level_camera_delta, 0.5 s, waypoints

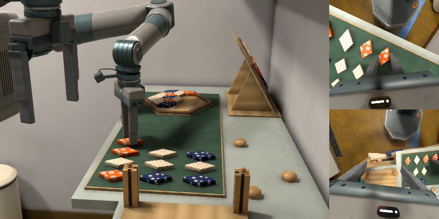R -216 236 723, 0 100 0, 37 0 93, 128. L -104 467 1110, 0 100 1, -44 -1 90, 40. Base. Camera 500, 0 32 95, 100 0 0

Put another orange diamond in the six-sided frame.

R500500500500500500500 L514466536500511500490 B500500500
